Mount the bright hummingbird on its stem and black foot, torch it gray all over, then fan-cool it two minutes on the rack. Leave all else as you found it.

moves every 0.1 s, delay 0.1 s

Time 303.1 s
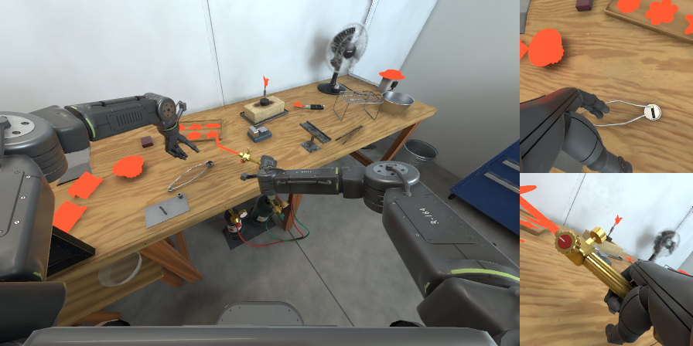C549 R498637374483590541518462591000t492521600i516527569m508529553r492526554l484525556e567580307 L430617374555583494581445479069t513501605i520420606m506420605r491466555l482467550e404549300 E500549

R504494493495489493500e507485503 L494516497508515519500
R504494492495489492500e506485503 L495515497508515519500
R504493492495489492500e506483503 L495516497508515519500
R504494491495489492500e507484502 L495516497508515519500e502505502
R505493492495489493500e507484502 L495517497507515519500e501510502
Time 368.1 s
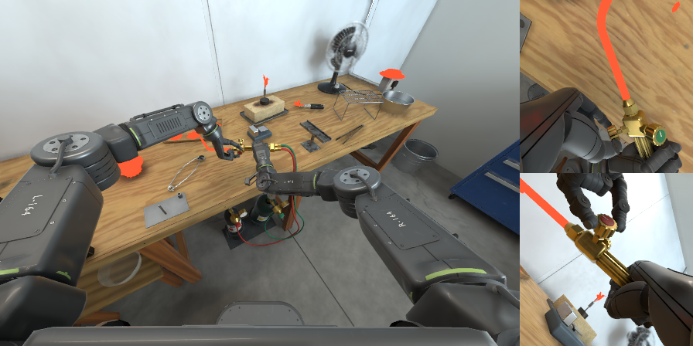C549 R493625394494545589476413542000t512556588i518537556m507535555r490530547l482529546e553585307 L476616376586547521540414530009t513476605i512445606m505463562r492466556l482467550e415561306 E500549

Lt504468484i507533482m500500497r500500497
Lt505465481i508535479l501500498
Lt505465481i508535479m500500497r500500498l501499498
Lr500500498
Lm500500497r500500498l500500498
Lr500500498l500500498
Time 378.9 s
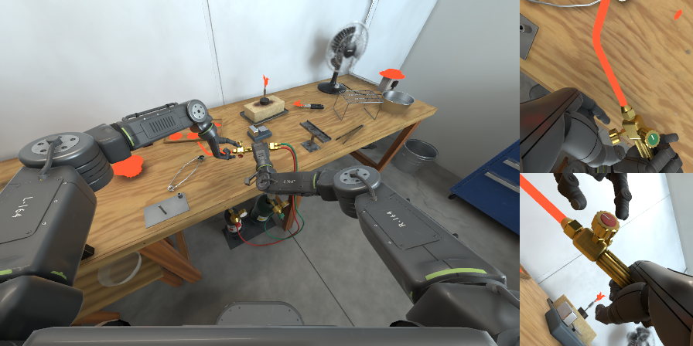C549 R493625394494545589476413542000t513535603i517536554m505532553r492531550l482529547e553585307 L473614375586547521540414530021t513484605i513437605m505463562r492466555l482467550e412561305 E500549

Rm498502498
Rm498504500r500503496
hold
Rt503513495m501503503r501497495
Rt505522489m502504503r501498494
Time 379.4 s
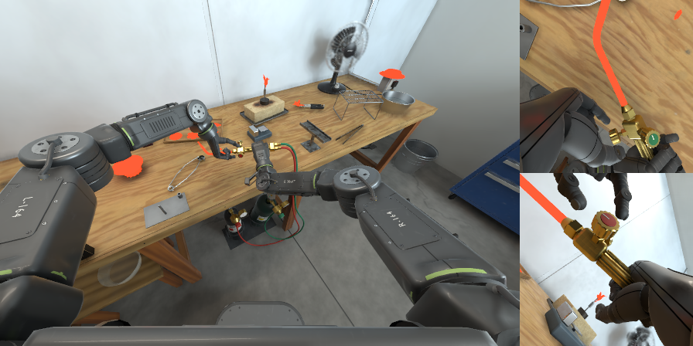C549 R493625394494545589476413542000t513537603i517536554m504533553r491533552l482529547e553585307 L473614375586547521540414530021t513484605i513437605m505463562r492466555l482467550e412561305 E500549

Rt504520489m502504502r500498494
Rt503514490r500500493
Rt503512491m500501498r499502494
Rt503512490m499499495r499503497
Rt502512490m497498494r499505500
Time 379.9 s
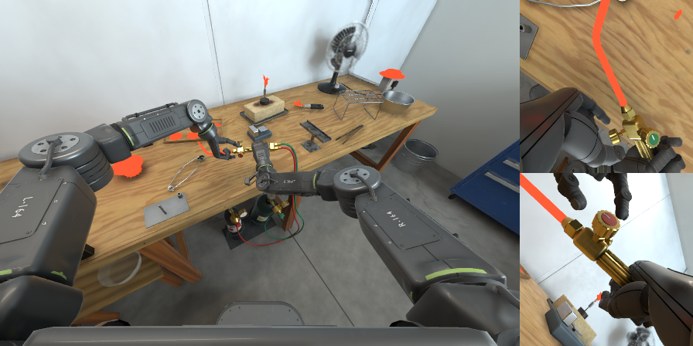C549 R493625394494545589476413542000t517552595i517536554m506536556r492529547l482529546e553585307 L473614375586547521540414530021t513484605i513437605m505463562r492466555l482467550e412561305 E500549

hold
hold
hold
R501498499499501499500 L500499498502499503500
R501498500498501497500 L499498498504499506500
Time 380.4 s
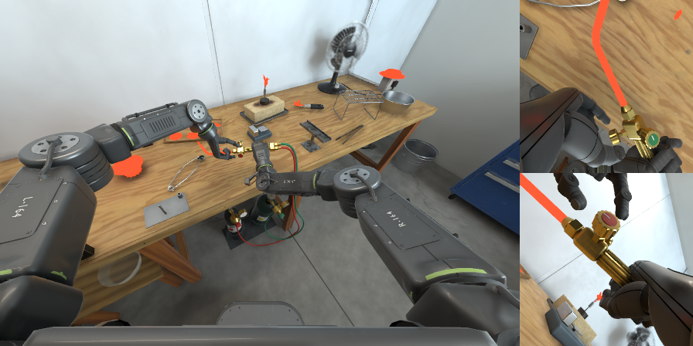C549 R493625394494545589476413542000t517553593i517536554m503533553r492530548l482529547e553585307 L473614375586547521540414530021t513484605i513437605m505463562r492466555l482467550e412561305 E500549

R500498500497503495500e494495503 L497498498507499510500e499487500
R500498501496503493500 L496497497510500514500
R500498501495504492500 L496497497511500516500
R500498502494505491500 L496497498512500518500
R500499502494505491500 L497498499512501518500
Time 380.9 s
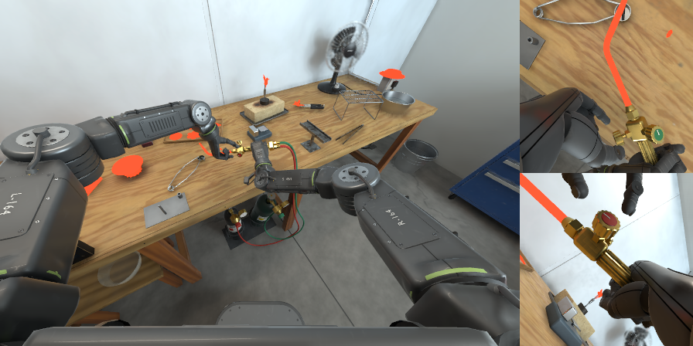C549 R493625395501548588471416546000t517553593i517536554m503533553r492530548l482529547e552583308 L471614375578557527553418522021t513484605i513437605m505463562r492466555l482467550e411556304 E500549

R500499502494505491500 L498499501511502519500
R500498502494505491500 L499499502510504519500
R500498502495505491500 L501500504509505519500
R500498502495505491500 L501500505509506519500
R500498501495505491500 L502500505508507519500
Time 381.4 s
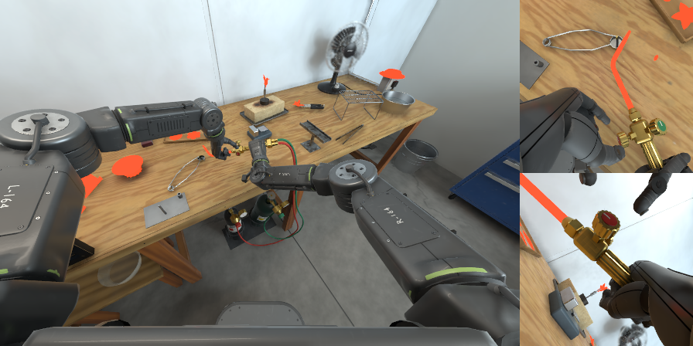C549 R493626396513553584465423554000t517553593i517536554m503533553r492530548l482529547e549581308 L470615376563570533572431509021t513484605i513437605m505463562r492466555l482467550e413551306 E500549

R500498501495504492500 L502500504507506517500
R499498500496504494500 L502500503506505514500
hold
R500498499
hold
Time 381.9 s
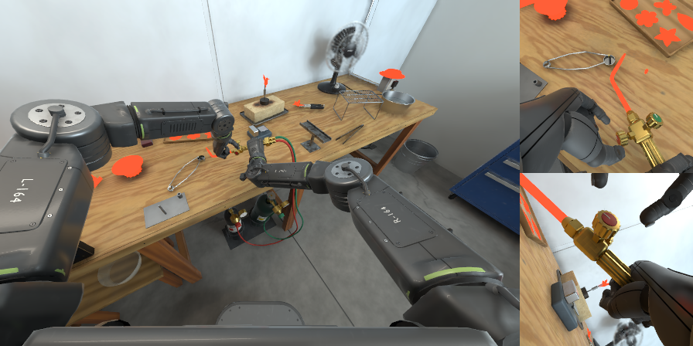C549 R493626397522555580462429559000t517553593i517536554m503533553r492530548l482529547e546580309 L470615378551578535584446498021t513484605i513437605m505463562r492466555l482467550e419548308 E500549

hold
hold
hold
hold
L501500498
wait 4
Lt500503500i505497500m500503503r500502494l500501496
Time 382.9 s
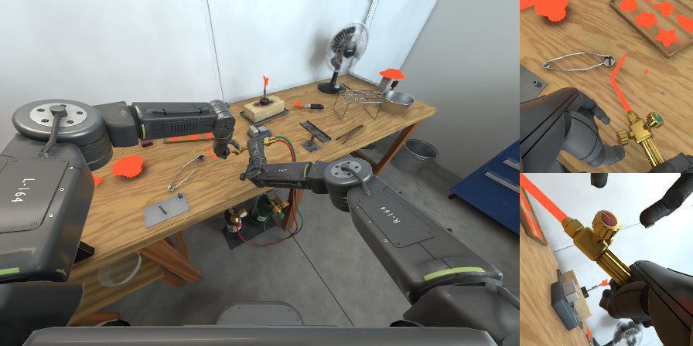C549 R493626397523555580462429560000t517553593i517536554m503533553r492530548l482529547e546580309 L470615378551579535584446498021t513484605i513437605m505463562r492466555l482467550e420548308 E500549

Lm500498508
Li503498500m500496509
Lm499495509r500501498
Lm499494509
Lm500494509
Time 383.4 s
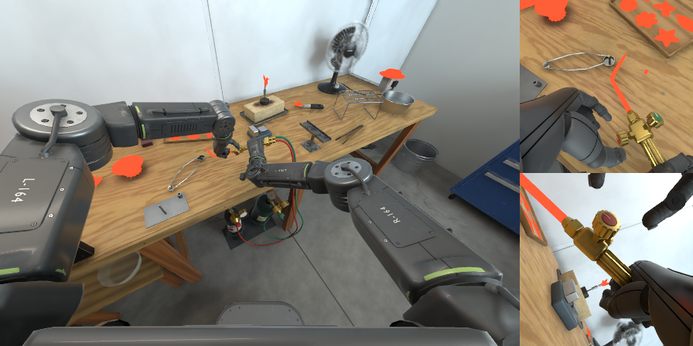C549 R493626397523555580462429560000t517553593i517536554m503533553r492530548l482529547e546580309 L470615378551579535584446498027t513487605i517435605m504460574r492468549l482468546e420548308 E500549

Lm500493508
Lm500492508
Lm500493507
Lm500495506
Lm500497505
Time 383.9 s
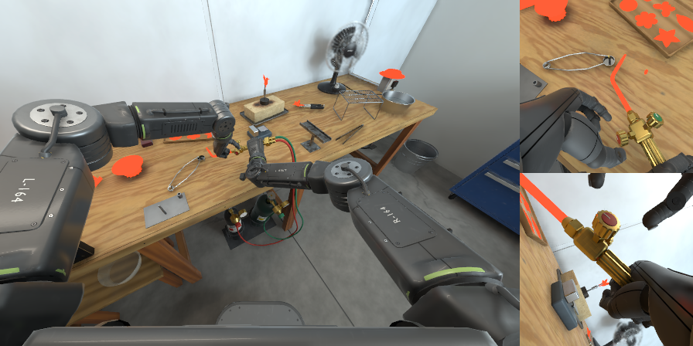C549 R493626397523555580462429560000t517553593i517536554m503533553r492530548l482529547e546580309 L470615378551579535584446498032t513487605i517435605m504449587r492468549l482468546e420548308 E500549

Lm500497505
Lm499497505
Lm499497504
Lm500508502
Lm500498504
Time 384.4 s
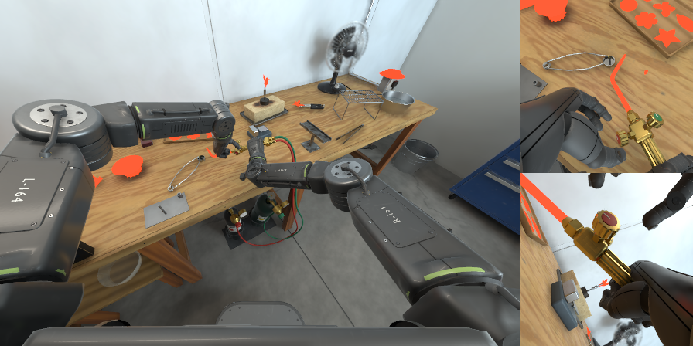C549 R493626397523555580462429560000t517553593i517536554m503533553r492530548l482529547e546580309 L470615378551579535584446498034t513487605i517435605m503445595r492468549l482468546e420548308 E500549

Lm500495504
Lm500491505
Lm500494504
Lm500496504
Lm500496503
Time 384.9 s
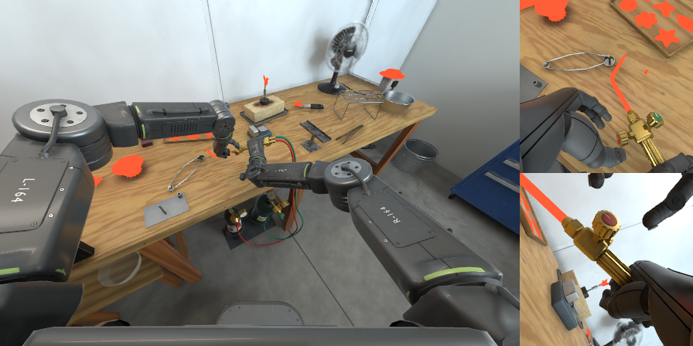C549 R493626397523555580462429560000t517553593i517536554m503533553r492530548l482529547e546580309 L470615378551579535584446498038t513487605i517435605m504439602r492468549l482468546e420548308 E500549

Lm500496503
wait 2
L502502500
L504505502500500501500e510502503
L506508503
L507509504
L507509504
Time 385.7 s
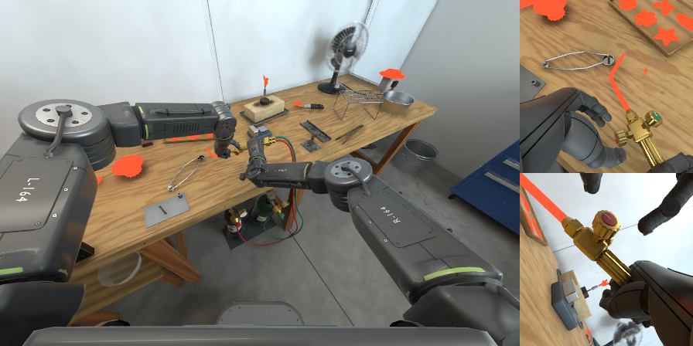C549 R493626397523555580462429560000t517553593i517536554m503533553r492530548l482529547e546580309 L471617379550579535585447498040t513487605i517435605m504435605r492468549l482468546e421548308 E500549

L507509503
L505506502501499500500
hold
L502501499
hold
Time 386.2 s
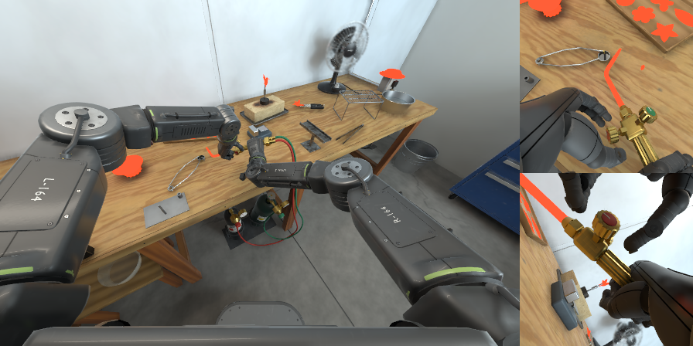C549 R493626397523555580462429560000t517553593i517536554m503533553r492530548l482529547e546580309 L473620380550579536585447498040t513487605i517435605m504435605r492468549l482468546e425550309 E500549

hold
hold
L499498499500501501500
L499497500
hold
hold
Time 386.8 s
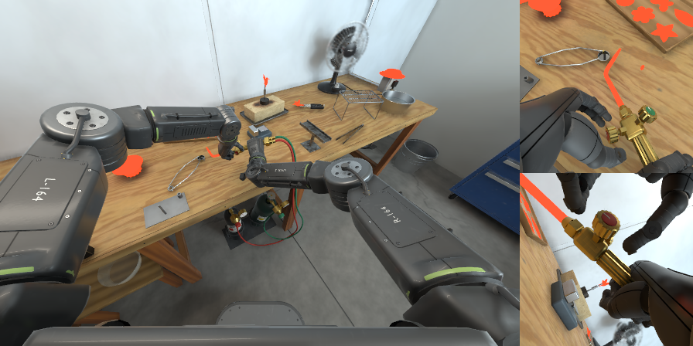C549 R493626397523555580462429560000t517553593i517536554m503533553r492530548l482529547e546580309 L473620380550579536585447498040t513487605i517435605m504435605r492468549l482468546e425550310 E500549

hold
L500499498
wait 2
Lt500492500i500505500m500506500
Lt500479499i501507501m499508502
Lt500479499i501508501m499510500
Li501509500m500511499
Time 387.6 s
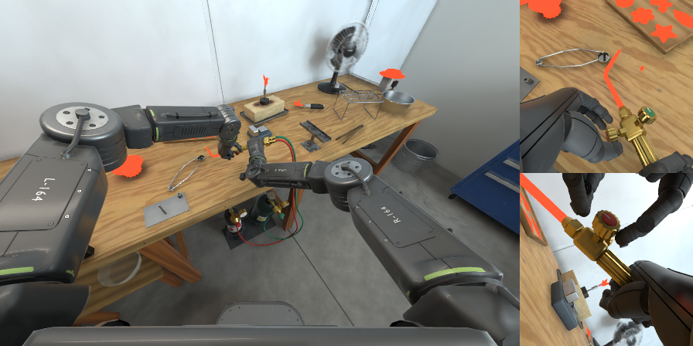C549 R493626397523555580462429560000t517553593i517536554m503533553r492530548l482529547e546580309 L473620381550579536585448498023t513476605i518440606m503441607r492468549l482468546e425550309 E500549

Lt502479495i500511499m501512497
Lt502472490i499512498m501512496
Lt502470489i499513497m501513495
Lt501469488i499513496
Lt500469488
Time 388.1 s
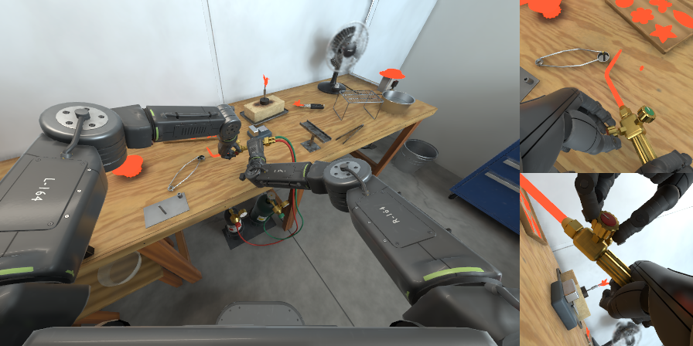C549 R493626397524555580462429559000t517553593i517536554m503533553r492530549l482529547e546580309 L473620381550579536585447498014t513472606i519446607m503446607r492468549l482468546e425550309 E500549

Lt499468487
hold
hold
Lt505477490
hold
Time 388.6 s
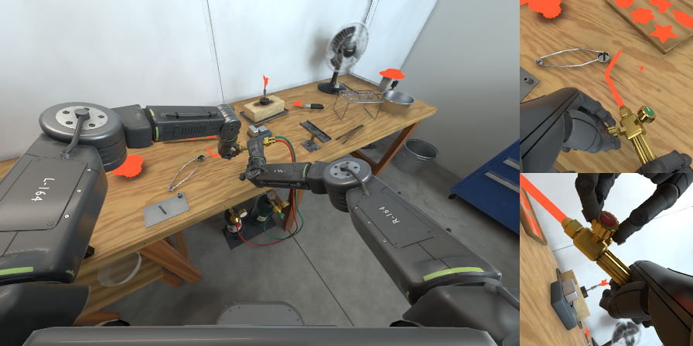C549 R493626397524555580462429559000t517553593i517536554m503533553r492530549l482529547e546581308 L473620381550579536585447498014t513472606i519446607m503446607r492468549l482468546e425550309 E500549

hold
Lt503475489m501511495
Lt501476489
Lt500476489
hold
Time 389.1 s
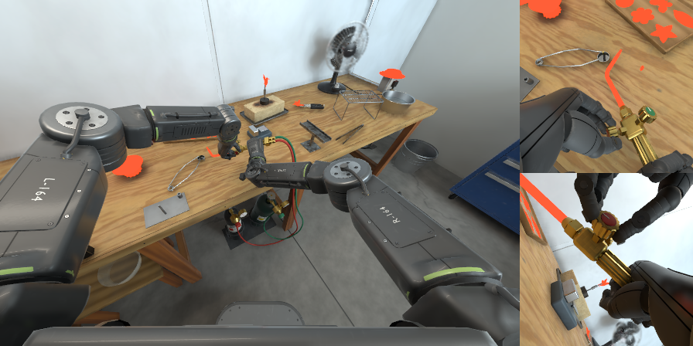C549 R493626397523555580462429560000t517553593i517536554m503533553r492530549l482529547e546580309 L473620380550579536585448498014t514474605i519447606m504447606r492468549l482468546e425550309 E500549

hold
hold
Lt502476490i498513496
Lt502477489i498514495
hold
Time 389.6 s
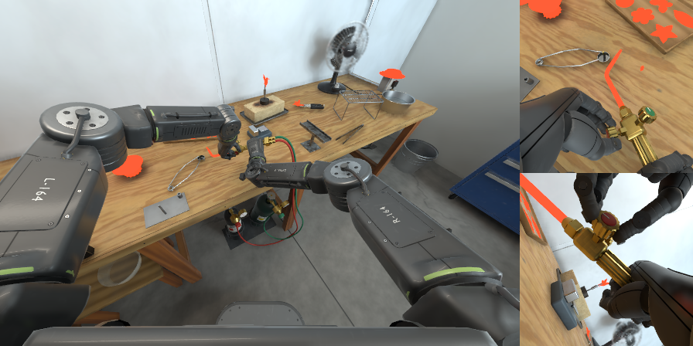C549 R493626397523555580462429560000t517553593i517536554m503533553r492530549l482529547e546580309 L473620381550579536585448498014t513474605i518448606m504447606r492468549l482468546e425550310 E500549

hold
Lt501477489
hold
Lt500477489
hold
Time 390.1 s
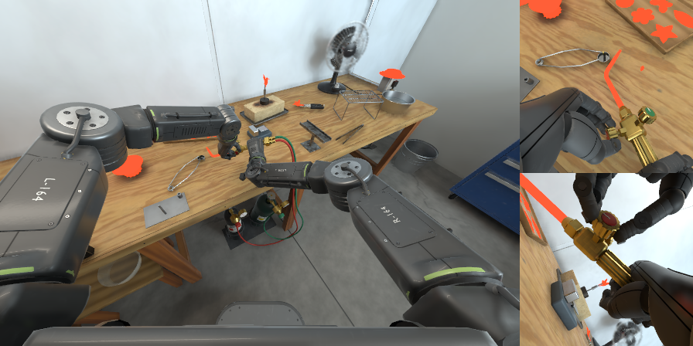C549 R493626397523555580462429560000t517553593i517536554m503533553r492530548l482529547e546580309 L473620381549579536585448498014t513475604i518448606m504448606r492468549l482468546e425550310 E500549

hold
Lt503478489m500515492
hold
Lm500514493
Lt502478489
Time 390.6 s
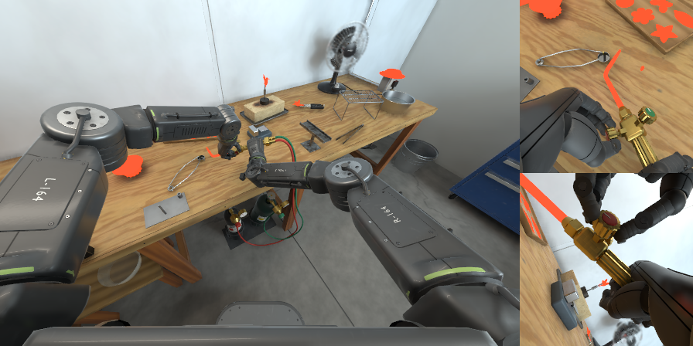C549 R493626397523555580462429560000t517553593i517536554m503533553r492530548l482529547e546580309 L473620381549579536585448498014t513476603i518449606m504450605r492468549l482468546e425550310 E500549

Lm500512494
Lt501478488
hold
hold
hold
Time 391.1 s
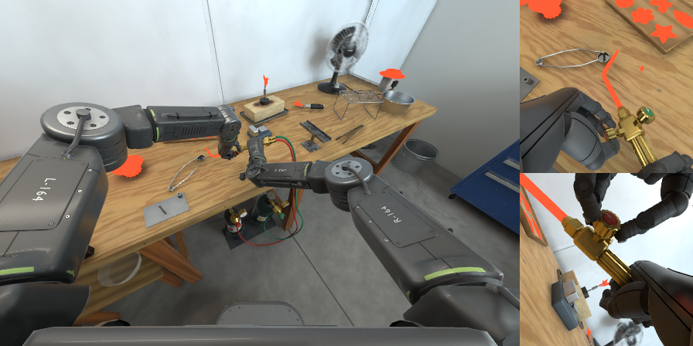C549 R493626397522556580462430560000t517553593i517536554m503533553r492530548l482529547e547580309 L473620381549579536585448498013t512475601i518449606m502450605r492468549l482468546e425550310 E500549

hold
L498499498
L497500498
L496500498
L495501498
R502498499499500500500 L494501498
L494501498
